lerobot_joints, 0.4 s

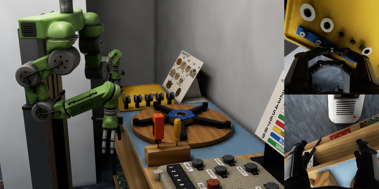R joints -5 -68 72 109 118 150 33, 266 -180 59, 0 0 -100, 0 100 0, 126, tips 18 -74 147, 18 74 147, -18 74 147, -18 -74 147. L joints 90 17 59 19 39 -122 94, 68 707 17, -5 -8 -100, 79 -62 1, 4, tips 19 11 131, 18 -10 131, -18 -7 129, -18 5 129. Torso joints 665. Base. Camera 629 -1594 782, -15 94 -32, 99 15 -1
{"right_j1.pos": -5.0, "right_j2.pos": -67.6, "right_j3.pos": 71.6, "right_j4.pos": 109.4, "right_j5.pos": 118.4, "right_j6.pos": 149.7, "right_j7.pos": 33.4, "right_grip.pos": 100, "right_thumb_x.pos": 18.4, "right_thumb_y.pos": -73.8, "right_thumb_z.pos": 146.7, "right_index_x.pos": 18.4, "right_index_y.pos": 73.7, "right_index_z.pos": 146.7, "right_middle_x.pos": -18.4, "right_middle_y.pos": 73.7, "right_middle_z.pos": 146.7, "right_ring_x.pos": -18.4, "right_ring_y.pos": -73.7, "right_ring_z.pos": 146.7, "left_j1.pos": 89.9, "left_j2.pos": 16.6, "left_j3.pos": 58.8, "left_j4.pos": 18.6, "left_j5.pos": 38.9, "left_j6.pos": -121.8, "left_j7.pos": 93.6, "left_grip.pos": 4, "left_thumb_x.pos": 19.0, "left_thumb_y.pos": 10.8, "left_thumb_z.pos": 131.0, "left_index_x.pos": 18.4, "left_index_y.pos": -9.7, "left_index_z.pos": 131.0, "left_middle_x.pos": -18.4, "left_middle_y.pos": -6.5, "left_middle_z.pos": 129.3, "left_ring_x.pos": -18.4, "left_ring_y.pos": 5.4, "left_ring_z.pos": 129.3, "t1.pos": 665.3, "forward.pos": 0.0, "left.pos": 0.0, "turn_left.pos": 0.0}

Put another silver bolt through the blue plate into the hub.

{"right_j1.pos": -4.9, "right_j2.pos": -67.6, "right_j3.pos": 71.6, "right_j4.pos": 109.4, "right_j5.pos": 118.4, "right_j6.pos": 149.7, "right_j7.pos": 33.3, "right_grip.pos": 100, "right_thumb_x.pos": 18.4, "right_thumb_y.pos": -73.8, "right_thumb_z.pos": 146.7, "right_index_x.pos": 18.4, "right_index_y.pos": 73.6, "right_index_z.pos": 146.7, "right_middle_x.pos": -18.4, "right_middle_y.pos": 73.6, "right_middle_z.pos": 146.7, "right_ring_x.pos": -18.4, "right_ring_y.pos": -73.6, "right_ring_z.pos": 146.7, "left_j1.pos": 89.7, "left_j2.pos": 16.5, "left_j3.pos": 63.2, "left_j4.pos": 16.8, "left_j5.pos": 41.3, "left_j6.pos": -125.7, "left_j7.pos": 96.0, "left_grip.pos": 0, "left_thumb_x.pos": 18.9, "left_thumb_y.pos": 4.9, "left_thumb_z.pos": 127.6, "left_index_x.pos": 18.4, "left_index_y.pos": -1.8, "left_index_z.pos": 126.7, "left_middle_x.pos": -18.4, "left_middle_y.pos": -1.8, "left_middle_z.pos": 127.1, "left_ring_x.pos": -18.4, "left_ring_y.pos": -0.1, "left_ring_z.pos": 126.2, "t1.pos": 665.3, "forward.pos": 0.1, "left.pos": -0.1, "turn_left.pos": 0.0}
